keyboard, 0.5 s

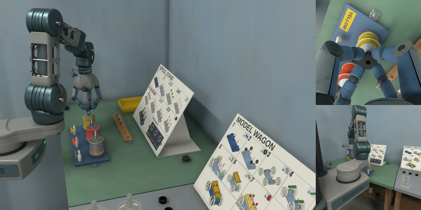R -316 615 1449, 0 100 0, 100 0 6, 24, tips 0 -22 156, 22 0 155, 0 21 156, -22 0 156. Base. Camera 1544, 0 39 92, 100 0 0

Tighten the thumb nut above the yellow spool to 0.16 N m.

> w1 e62 x15
